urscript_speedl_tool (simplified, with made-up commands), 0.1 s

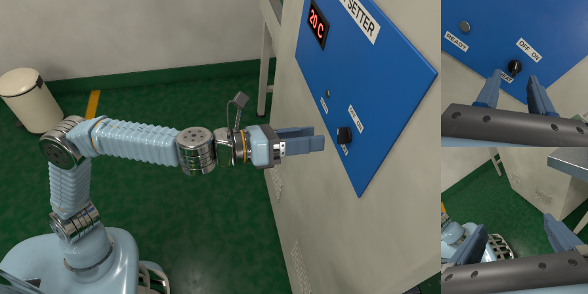R -117 602 -53, 29 55 78, 90 11 -41, 94. L 154 448 375, 99 0 11, 9 -50 -86, 44. Camera 1448, -4 78 63, 100 5 0

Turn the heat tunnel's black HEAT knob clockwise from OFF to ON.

right: speedl(in_tool([0.000, 0.000, 0.000, 0.00, 0.00, 0.00]), a=5)
right: rq_move(0)
left: speedl(in_tool([0.000, -0.005, 0.104, 0.00, 0.00, 0.00]), a=5)
left: rq_move(136)
